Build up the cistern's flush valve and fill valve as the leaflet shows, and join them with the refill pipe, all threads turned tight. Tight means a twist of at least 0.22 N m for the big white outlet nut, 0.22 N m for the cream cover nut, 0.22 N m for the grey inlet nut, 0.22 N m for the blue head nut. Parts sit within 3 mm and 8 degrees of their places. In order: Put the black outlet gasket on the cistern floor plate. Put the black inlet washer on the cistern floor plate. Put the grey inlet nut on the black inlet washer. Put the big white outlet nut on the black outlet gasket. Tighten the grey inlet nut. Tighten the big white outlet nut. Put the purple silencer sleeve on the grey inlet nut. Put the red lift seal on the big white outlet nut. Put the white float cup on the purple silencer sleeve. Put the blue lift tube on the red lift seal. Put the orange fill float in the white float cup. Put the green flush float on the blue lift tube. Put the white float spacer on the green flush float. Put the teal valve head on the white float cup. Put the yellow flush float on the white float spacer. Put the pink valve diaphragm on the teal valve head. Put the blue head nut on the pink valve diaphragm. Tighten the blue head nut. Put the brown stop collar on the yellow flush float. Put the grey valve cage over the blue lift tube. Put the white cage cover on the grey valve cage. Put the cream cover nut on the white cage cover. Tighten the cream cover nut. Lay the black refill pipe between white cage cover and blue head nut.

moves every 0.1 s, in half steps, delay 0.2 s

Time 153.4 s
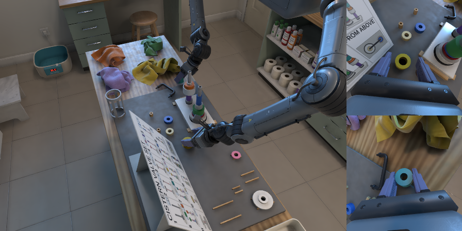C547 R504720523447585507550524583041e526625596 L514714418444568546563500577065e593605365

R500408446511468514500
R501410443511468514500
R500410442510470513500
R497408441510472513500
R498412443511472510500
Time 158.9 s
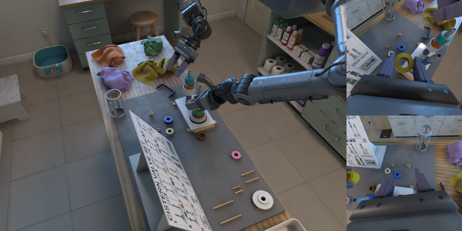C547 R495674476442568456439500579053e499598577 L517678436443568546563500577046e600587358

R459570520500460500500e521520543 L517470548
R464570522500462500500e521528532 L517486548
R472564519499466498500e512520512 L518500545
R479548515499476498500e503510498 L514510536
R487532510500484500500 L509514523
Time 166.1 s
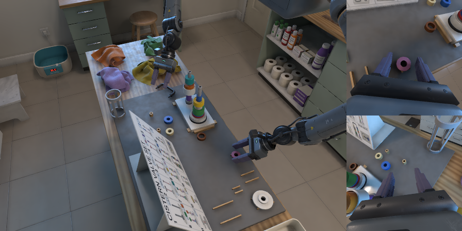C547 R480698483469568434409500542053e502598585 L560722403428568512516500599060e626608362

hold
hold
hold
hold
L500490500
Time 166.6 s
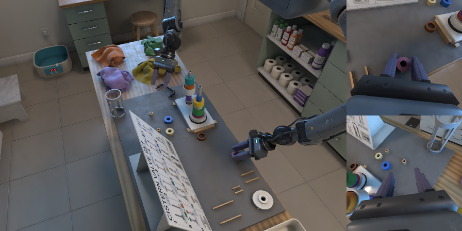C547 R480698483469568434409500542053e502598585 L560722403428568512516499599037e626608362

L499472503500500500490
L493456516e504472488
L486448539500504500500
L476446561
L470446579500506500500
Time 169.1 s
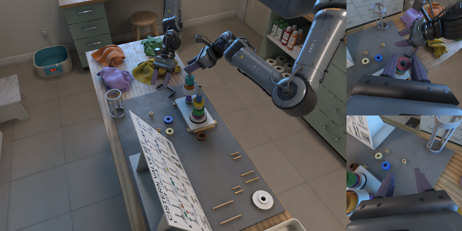C547 R480698483469568434409500542053e502598585 L514670480431568524533500594037e584624383

hold
hold
L500508500
L500516500
L500522500
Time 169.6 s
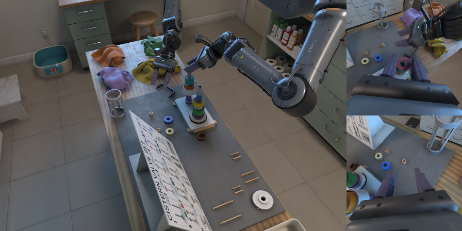C547 R480698483469568434409500542053e502598585 L514670480431568524533500594037e584624383

L500528500
L500530500
L500530500
L501518502
L500506500
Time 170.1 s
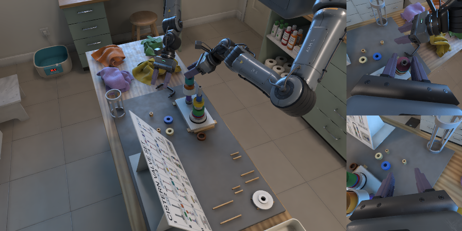C547 R480698483469568434409500542053e502598585 L514678480431568524533500594037e584624383

hold
hold
hold
R500500500500500500511 L500500500498500501525
hold
hold
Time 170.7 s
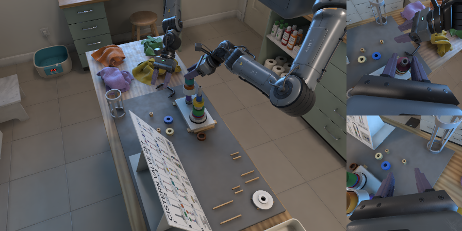C547 R480698483469568434409500542053e502598585 L514679480431568524533500594037e583625384

hold
hold
hold
L503498501
L516486495
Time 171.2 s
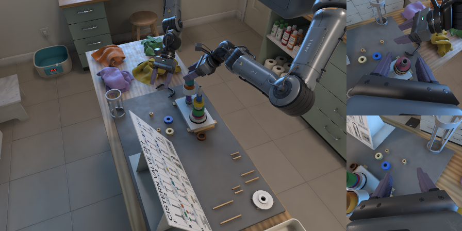C547 R480698483469568434409500542064e502598585 L514679480431568524533500594062e583624384

L531476489
L545476482502504499500
L556484476502508499500
L570502469500516500500
R502502499500498500500 L582520465500522500500
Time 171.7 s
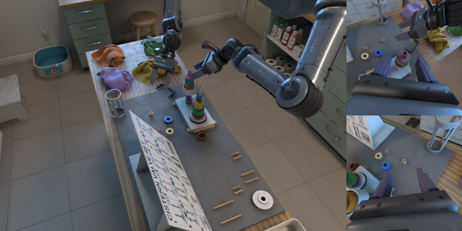C547 R480698483469568434409500542064e502598585 L522675477431568526535500594062e586622380

R505504492505494497500 L577528461500524500500
R506508483513488495500 L565532461500524500500
R508510470521482492500 L547534458500524500500
R513516464529478490500 L529534452500524500500
R517520455534474491500 L511530449500524500500
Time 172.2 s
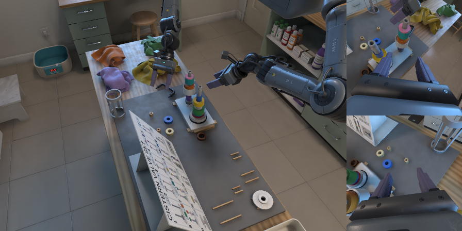C547 R481700481476573437406500535064e501597582 L542681467438568540554500584062e602613367

R517522448539472491500 L496528446500522500500
R519522446540472492500 L478530441500524500500e498460485
R520524448539472495500 L465534434500526500500
R519524449538474498500 L458540430499528498500
R520522451537474499500 L461548428499530498500
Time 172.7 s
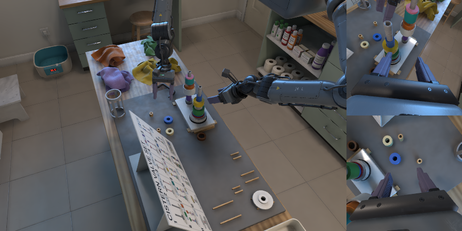C547 R486706467496592462400500510064e494593555 L541690452449568553572500570062e609602360

R516520457535474500500 L466554427500532500500
R513518464532478502500 L470560431500534500500
R513518471524482504500 L477560442500530500500
R509520480518486503500e546528433 L482556455500524500500
R505520490511492503500e535530461 L488548477500516500500
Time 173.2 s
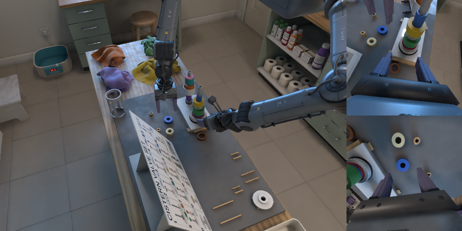C547 R491711455501600493401500487064e503594518 L531704432467568565589500545062e600599361

R502516496e517524483 L493536492500508500500
R498510501501500502500e509512495 L496520500500504500500
R500504500e502506499
R501500497500500500500
hold
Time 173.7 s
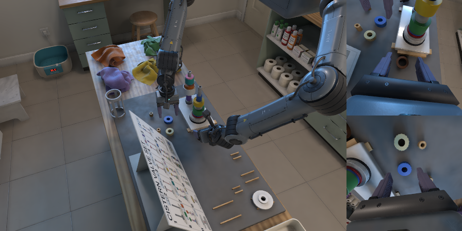C547 R492716453500600500402500482064e511600509 L529714428474568569594500535062e592604366

hold
R498512501 L500500500
R499524498
R501534497e526536489
R500538500e529540487
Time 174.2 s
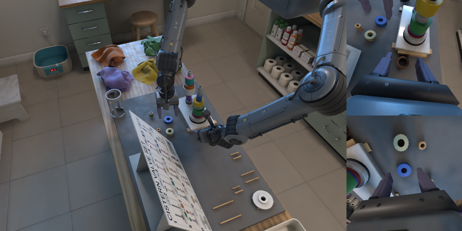C547 R492717453500600500402500482064e511601508 L529714427474568569594500535062e592604366

R501534502
R499522498
R499512498
hold
hold
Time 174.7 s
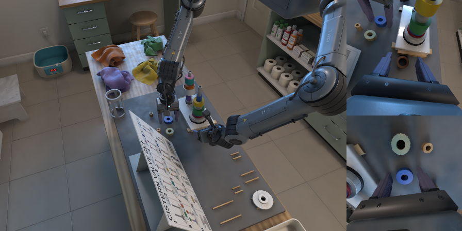C547 R492725452500600500402500481064e519609504 L529714427474568569594500535062e592604366

hold
R500498500500500500468
hold
hold
hold
hold
